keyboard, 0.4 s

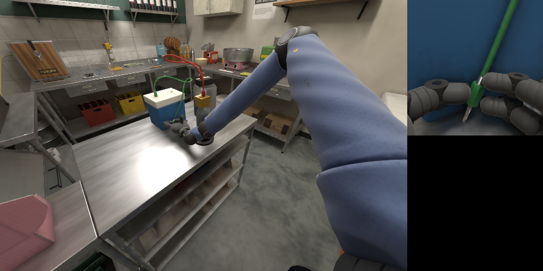R -200 458 754, -51 17 84, 85 28 45, 11, tips 0 -16 155, 15 18 158, -15 17 158. Base. Camera 1342, 0 60 80, 100 0 0

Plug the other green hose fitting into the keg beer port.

> a16 r1 s11 i1 q4 z13 thumb 0 -5 2 index 0 4 2 middle 0 5 3 B 0 0 -0.1
